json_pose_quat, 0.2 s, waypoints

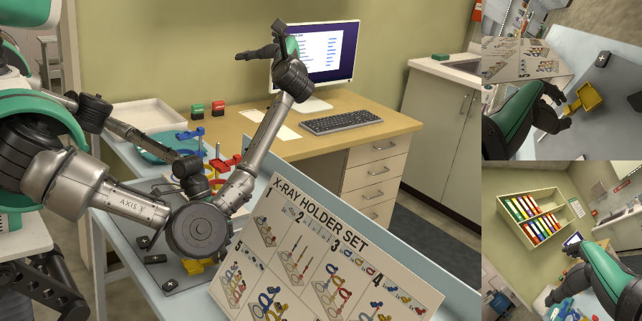R 559 -81 1354, -13 98 -16, 94 18 28, 96, tips 15 -12 123, 21 106 124, 4 106 125, -13 107 122, -28 104 102. L 440 -136 862, 26 -3 -97, 11 99 0, 33, tips 15 -23 125, 23 -71 126, 6 -71 125, -10 -40 66, -21 -39 59. Base. Camera -86 -959 1614, 52 73 -45, 84 -54 8
{"right": {"position": [0.559, -0.081, 1.354], "rotation": [0.422, -0.412, -0.640, -0.492], "gripper": 0.096, "thumb": [0.015, -0.012, 0.123], "index": [0.021, 0.106, 0.124], "middle": [0.004, 0.106, 0.125], "ring": [-0.013, 0.107, 0.122], "little": [-0.028, 0.104, 0.102]}, "left": {"position": [0.440, -0.136, 0.862], "rotation": [0.130, 0.057, 0.990, -0.008], "gripper": 0.033, "thumb": [0.015, -0.023, 0.125], "index": [0.023, -0.071, 0.126], "middle": [0.006, -0.071, 0.125], "ring": [-0.010, -0.040, 0.066], "little": [-0.021, -0.039, 0.059]}, "base": [0.000, 0.000, 0.000]}

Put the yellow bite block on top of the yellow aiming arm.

{"left": {"position": [0.441, -0.137, 0.851], "rotation": [0.131, 0.057, 0.990, -0.009]}, "base": [0.000, 0.000, 0.001]}
